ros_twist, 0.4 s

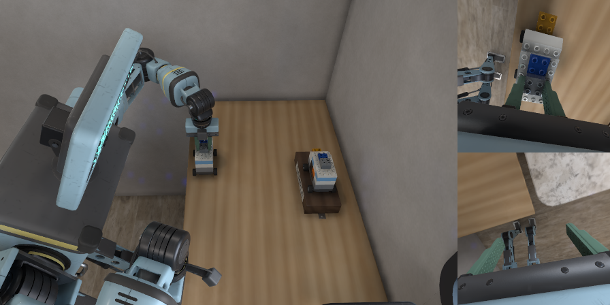R 376 -212 295, 0 0 -100, 0 -100 0, 110. L 359 379 121, 0 0 -100, 100 9 0, 30. Base. Camera 502 -498 1066, -4 67 -74, 100 6 0

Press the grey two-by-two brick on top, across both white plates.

right_twist: {linear: {x: 0.000, y: 0.000, z: 0.000}, angular: {x: 0.00, y: 0.00, z: 0.00}}
right_gripper: {position: 0.110}
left_twist: {linear: {x: 0.001, y: 0.001, z: 0.028}, angular: {x: 0.02, y: -0.03, z: 0.00}}
left_gripper: {position: 0.044}
cmd_vel: {linear: {x: 0.000, y: 0.000}, angular: {z: 0.000}}
